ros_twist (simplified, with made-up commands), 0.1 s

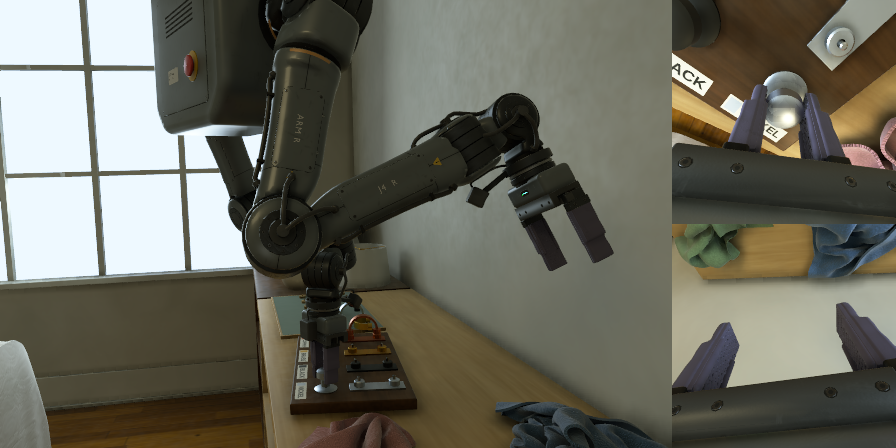R 285 -480 327, 21 -39 -90, 42 86 -28, 94. L 153 -40 57, 0 0 -100, -3 -100 0, 33. Base. Camera -396 -874 448, 57 81 -9, 82 -58 -3

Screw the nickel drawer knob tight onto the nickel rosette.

right_twist: {linear: {x: 0.000, y: 0.000, z: 0.000}, angular: {x: 0.00, y: 0.00, z: 0.00}}
right_gripper: {position: 0.094}
left_twist: {linear: {x: 0.000, y: 0.000, z: 0.000}, angular: {x: 0.00, y: -0.01, z: -1.76}}
left_gripper: {position: 0.044}
cmd_vel: {linear: {x: 0.000, y: 0.000}, angular: {z: 0.00}}
